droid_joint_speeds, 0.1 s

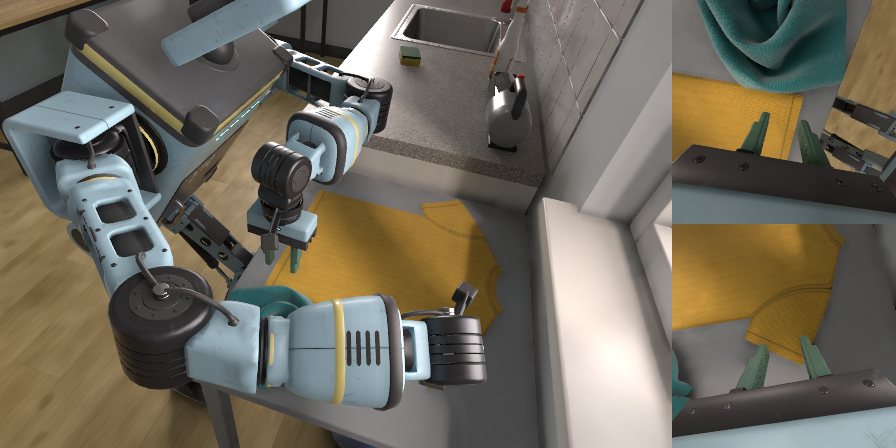R joints 126 43 -98 67 -57 74 -76, 634 -251 851, -1 50 -87, 100 8 3, 44. L joints 123 -14 -87 92 -90 93 14, 342 -160 855, -1 0 -100, -100 3 1, 40. Torso joints 314. Base. Camera 563 -643 1437, -19 72 -67, 94 32 8

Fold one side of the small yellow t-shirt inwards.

[0.04, 0.02, 0.00, -0.01, 0.02, 0.02, 0.09, 0.60, -0.14, -0.07, 0.13, -0.07, -0.16, 0.18, -0.03, 0.64, -0.025, 0.000, 0.000, 0.00]
